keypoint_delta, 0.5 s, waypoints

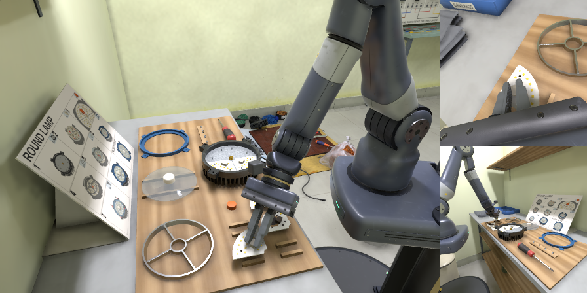R 59 487 412, -40 69 -60, -82 2 57, 11. Camera 545, -1 52 85, 100 2 0

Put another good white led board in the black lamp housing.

R488452589446525582480524584
